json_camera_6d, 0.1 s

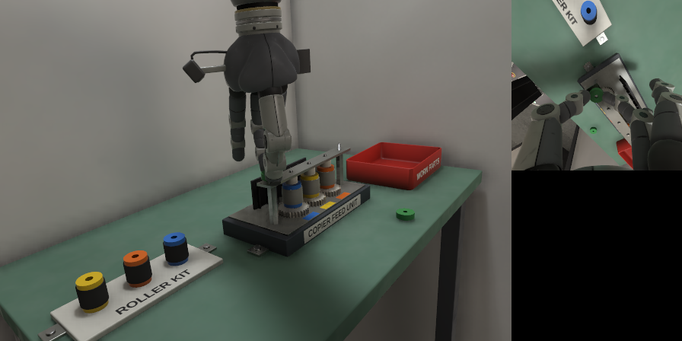R 19 -10 546, 8 95 30, -19 -28 94, 21, tips 0 -23 176, 30 99 175, 0 20 178, -30 99 175. Camera 276, -9 -95 -30
{"arm": {"position": [0.019, -0.010, 0.546], "rotation": [-0.978, 0.136, -0.159, -0.192, -0.277, 0.941], "gripper": 0.021, "thumb": [0.000, -0.023, 0.176], "index": [0.030, 0.099, 0.175], "middle": [0.000, 0.020, 0.178], "ring": [-0.030, 0.099, 0.175]}}

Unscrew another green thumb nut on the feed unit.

{"arm": {"position": [0.020, -0.009, 0.546], "rotation": [-0.794, 0.250, -0.554, -0.601, -0.184, 0.778], "gripper": 0.006, "thumb": [0.000, -0.013, 0.172], "index": [0.030, 0.097, 0.175], "middle": [0.000, 0.003, 0.171], "ring": [-0.030, 0.099, 0.175]}}
